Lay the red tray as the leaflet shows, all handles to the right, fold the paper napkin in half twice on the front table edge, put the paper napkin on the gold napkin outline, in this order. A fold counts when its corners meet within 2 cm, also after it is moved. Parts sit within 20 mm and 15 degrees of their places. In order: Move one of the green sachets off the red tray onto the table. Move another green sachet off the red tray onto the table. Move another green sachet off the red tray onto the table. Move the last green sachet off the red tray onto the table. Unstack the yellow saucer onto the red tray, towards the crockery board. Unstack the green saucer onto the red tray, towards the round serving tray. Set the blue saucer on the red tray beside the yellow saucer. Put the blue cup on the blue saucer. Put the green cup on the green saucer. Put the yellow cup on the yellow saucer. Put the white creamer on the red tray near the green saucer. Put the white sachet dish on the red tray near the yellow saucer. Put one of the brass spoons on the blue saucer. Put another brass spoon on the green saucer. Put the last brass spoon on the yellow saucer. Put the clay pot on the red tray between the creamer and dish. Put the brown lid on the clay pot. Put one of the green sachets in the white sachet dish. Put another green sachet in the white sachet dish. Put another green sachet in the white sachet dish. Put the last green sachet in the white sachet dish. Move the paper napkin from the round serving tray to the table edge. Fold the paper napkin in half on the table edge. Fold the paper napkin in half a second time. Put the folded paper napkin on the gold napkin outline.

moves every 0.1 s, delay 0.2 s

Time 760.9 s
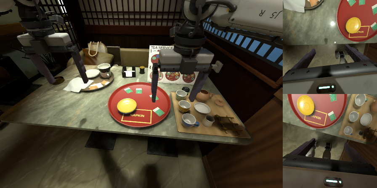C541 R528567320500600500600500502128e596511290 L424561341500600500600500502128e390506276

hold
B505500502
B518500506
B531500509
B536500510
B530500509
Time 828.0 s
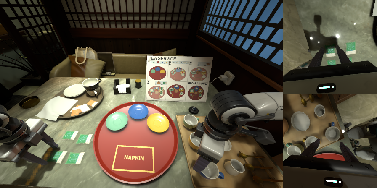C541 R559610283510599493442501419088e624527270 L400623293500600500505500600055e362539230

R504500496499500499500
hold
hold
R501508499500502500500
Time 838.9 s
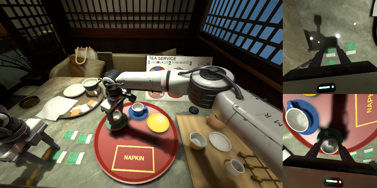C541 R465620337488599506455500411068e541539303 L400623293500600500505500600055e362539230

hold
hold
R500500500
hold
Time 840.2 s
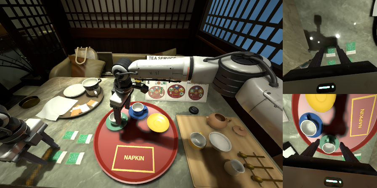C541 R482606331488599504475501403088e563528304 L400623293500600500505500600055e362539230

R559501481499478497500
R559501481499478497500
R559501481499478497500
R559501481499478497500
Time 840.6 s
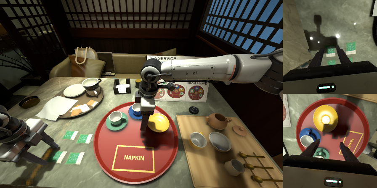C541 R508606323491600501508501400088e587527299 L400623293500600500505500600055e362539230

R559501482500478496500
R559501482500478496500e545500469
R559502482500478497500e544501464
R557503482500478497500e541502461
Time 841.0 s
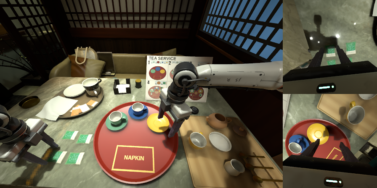C541 R533606315495600499540501409088e608527287 L400623293500600500505500600055e362539230

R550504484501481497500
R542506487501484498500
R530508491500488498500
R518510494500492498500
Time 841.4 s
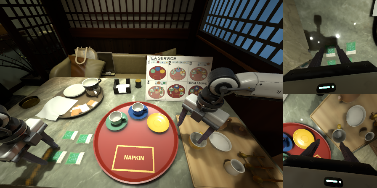C541 R556607308499600500566501425088e624530270 L400623293500600500505500600055e362539230

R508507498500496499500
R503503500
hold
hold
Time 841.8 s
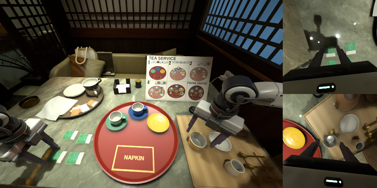C541 R564610306500600500574500433088e627531266 L400623293500600500505500600055e362539230

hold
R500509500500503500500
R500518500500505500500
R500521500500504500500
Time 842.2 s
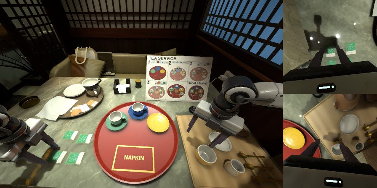C541 R564611306500600500573500432088e627532267 L400623293500600500505500600055e362539230

R499522499
R498526496
R496528493499501503473
R495527489
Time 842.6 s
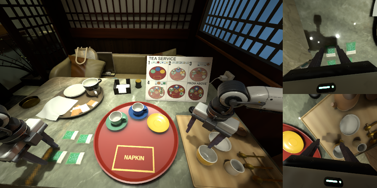C541 R565615308504600501571498430088e625533270 L401623293500600501505499600055e362539230

hold
hold
hold
hold
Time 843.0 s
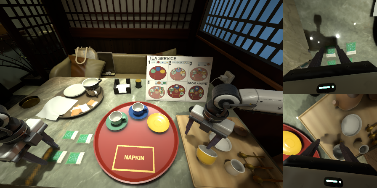C541 R565618307505600500571496430079e625534271 L401623293500600501505499600055e362539230

R496510492
R494499494
R489488498499505504500e500493500
R476481514501514503500e487488517
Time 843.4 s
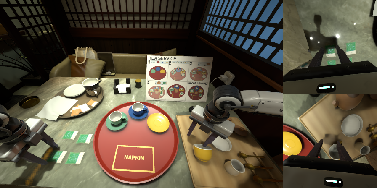C541 R564619307503600500571498430061e625534270 L400623293500600500505500600055e362539230

R463483526501523501500
R456490531500528500500
R454496531500529501500
R454500531501528501500
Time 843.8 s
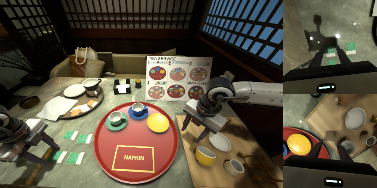C541 R552613314501600500551499414061e614531282 L400623293500600500505500600055e362539230

R456501531501527501500
R460503528501525500500
R466505523500521500500e463500519
R477509516501512501500
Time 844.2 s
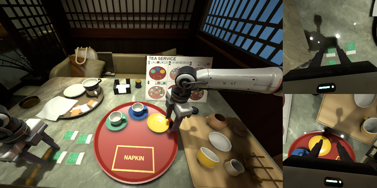C541 R532613328500600500511499401061e595532296 L400623293500600500505500600055e362539230

R488511510501505501500
R495508504
hold
hold
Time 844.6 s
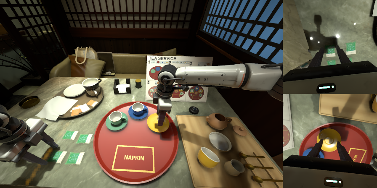C541 R523616334500600499495499400061e587533300 L400623293500600500505500600055e362539230

hold
R504488497501499500500
R509476492500496502527
R519474480500489507500
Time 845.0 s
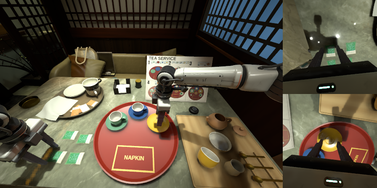C541 R523616333500600500495500400061e589532299 L400623293500600500505500600055e362539230

R529479469499481512500
R535486463498478514500
R537493460496477514500
R537498459495477513500
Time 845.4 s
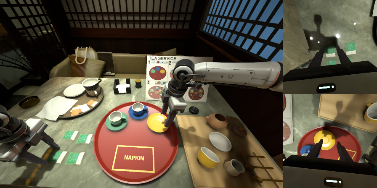C541 R533606324487599499516501401074e610531286 L400623293500600500505500600055e362539230

R538499458494477513500
R538499458493477512500
R538499458492477511500
R534499463492480509500
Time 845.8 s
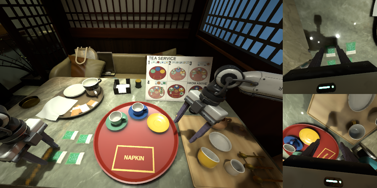C541 R549604305470594485548501412088e628536265 L400623293500600500505500600055e362539230

R528499469492484507500
R521500478494488505500
R515500485496491503500
R508500492497495501500
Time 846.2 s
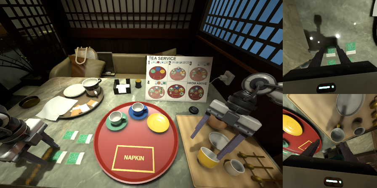C541 R563604291465587466570501429088e633538254 L400623293500600500505500600055e362539230

R503500497
hold
hold
hold
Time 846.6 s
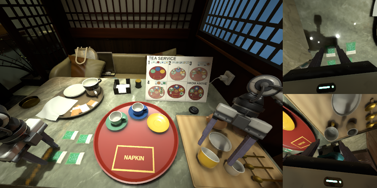C541 R566603287465585461574500433088e633539253 L400623293500600500505500600055e362539230

R501512499
R501523498
R501529499500501500500e500502502
R500530500
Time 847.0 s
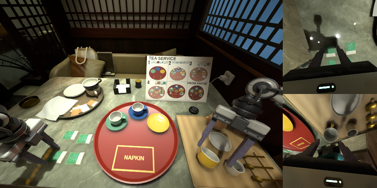C541 R566609287465585461574500433088e633540253 L400623293500600500505500600055e362539230

R500525500
R500518500501500500473
R500509500
R500502500
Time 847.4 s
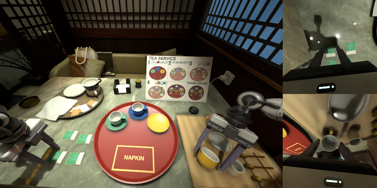C541 R566619287465585462574500433088e633541254 L400623293500600500505500600055e362539230

hold
hold
hold
R500498500
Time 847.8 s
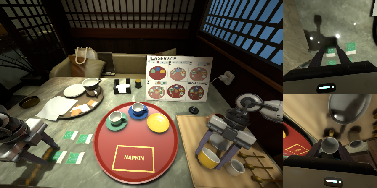C541 R566620287465586462574500433068e633541254 L400623293500600500505500600055e362539230

R497488503500501499500
R492478509501503499490
R479479522504511495500
R467488535507519491500
R461494542509522489500
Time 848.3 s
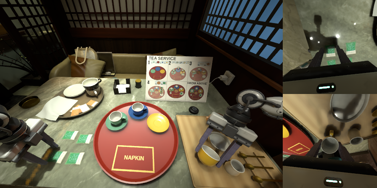C541 R564614290465587465571500429068e632540257 L400623293500600500505500600055e362539230

R460498544509524488500e477491540
R461500543507524488500e469488546
R462501542506524487500
R462501542505524487500
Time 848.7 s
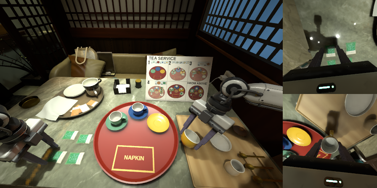C541 R547612308474596487543499410067e621536275 L400623293500600500505500600055e362539230

R464501540504523487500
R468503536502521487500
R473505530502518489500
R481509521501511494500
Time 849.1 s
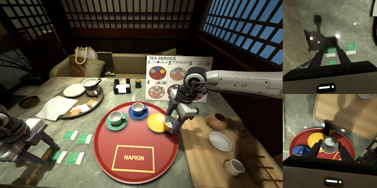C541 R530612326492600498509499400067e599532295 L400623293500600500505500600055e362539230

R489512512501505498500
R496509505
hold
hold
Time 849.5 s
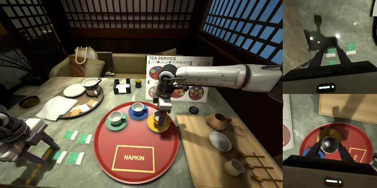C541 R523616334500600500495500400067e588534300 L400623293500600500505500600055e362539230

hold
R500499500
R500502500
R500508500
R500511500
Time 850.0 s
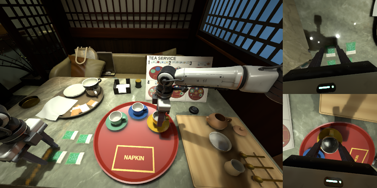C541 R523617334500600500495500400067e588534300 L400623293500600500505500600055e362539230

R500509500
R500506500500500500514
hold
hold
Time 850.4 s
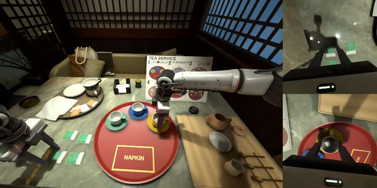C541 R523621334500600500495500400067e588536300 L400623293500600500505500600055e362539230

hold
hold
hold
R500492500
R500478500
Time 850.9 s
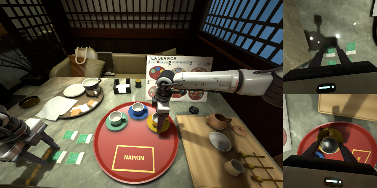C541 R523621334500600500495500400081e588536300 L400623293500600500505500600055e362539230

R508469494500500500488
R522469482
R535476473
R542486467500500501500e546490471
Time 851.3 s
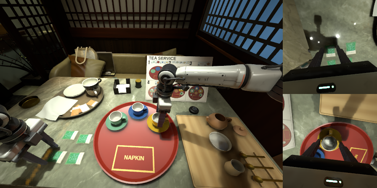C541 R526611332500600500495500400081e594530297 L401623293500600500505500600055e362539230

R545494464499500502500
R546499463
R547501464
R546501464499500501500
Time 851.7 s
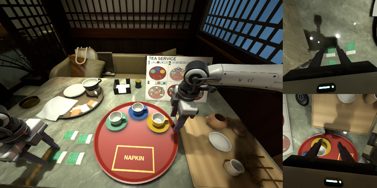C541 R544606317497600501495501400069e615529281 L400623293500600500505500600055e362539230

R546501463
R546501463499500501500
R546501464
R546501465499500500500
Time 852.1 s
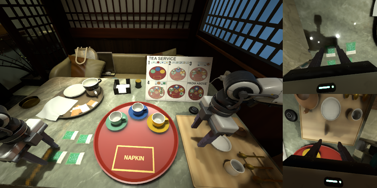C541 R564606301495600501495501400069e632533256 L400623293500600500505500600055e362539230

R542503467499499501500
R536505471
R528507478499500500500e499513456
R519509487
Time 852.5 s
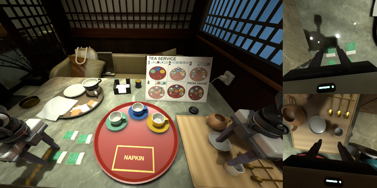C541 R583607286493600501495500400069e638540227 L400623293500600500505500600055e362539230

R510508493
R505505496
hold
hold
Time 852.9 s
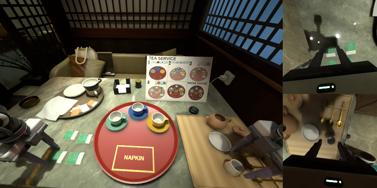C541 R590610281493600500495500400069e637542219 L400623293500600500505500600055e362539230

hold
R500510500
R500521500
R501526500
